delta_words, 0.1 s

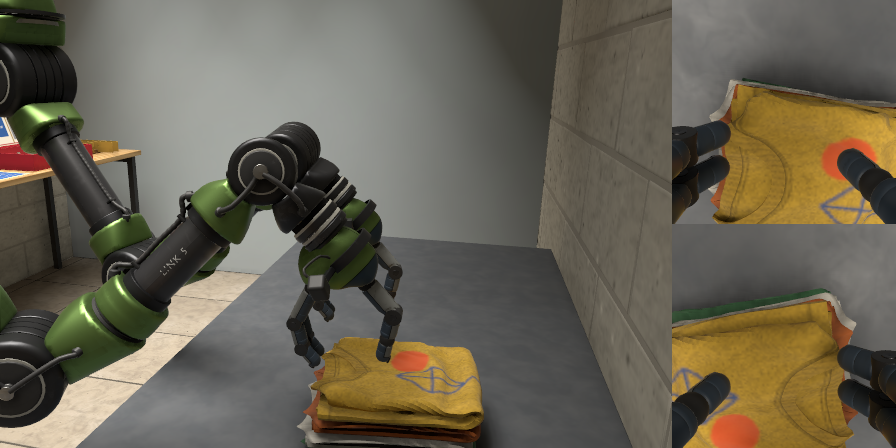R 18 321 616, 12 99 3, -98 11 19, 65, tips 0 -42 145, 12 40 146, -12 40 146. L 33 321 749, 11 99 -6, 99 -12 -4, 65, tips 0 42 145, 12 -40 146, -12 -40 146. Base. Camera 1268, 0 26 97, 100 -1 0

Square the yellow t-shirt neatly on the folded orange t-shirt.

R left 24 down 6 away 2 tipright 1 open 1t500500500i500500500m500500500 L left 24 down 6 away 2 tipright 1 open 1t500500500i500500500m500500500
